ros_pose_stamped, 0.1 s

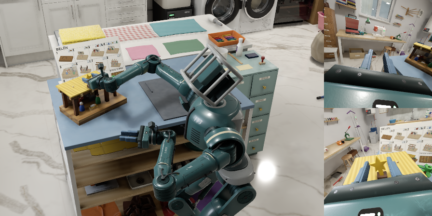R 591 -458 241, 52 -83 -19, -83 -54 9, 50. L 455 13 183, 97 -26 0, -26 -97 -1, 30. Base. Camera 535 1368 1225, -16 -82 -55, -98 19 0
right_pose: {position: {x: 0.5907, y: -0.4581, z: 0.2408}, orientation: {x: 0.692, y: -0.344, z: 0.541, w: 0.332}}
right_gripper: {position: 0.0498}
left_pose: {position: {x: 0.4551, y: 0.0128, z: 0.1828}, orientation: {x: 0.699, y: -0.096, z: 0.703, w: 0.088}}
left_gripper: {position: 0.0305}
base: {forward: 0.0000, left: 0.0000, turn_left: 0.000}

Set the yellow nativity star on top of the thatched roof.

right_pose: {position: {x: 0.5888, y: -0.4573, z: 0.2405}, orientation: {x: 0.682, y: -0.348, z: 0.554, w: 0.327}}
right_gripper: {position: 0.0399}
base: {forward: -0.0002, left: 0.0000, turn_left: 0.000}
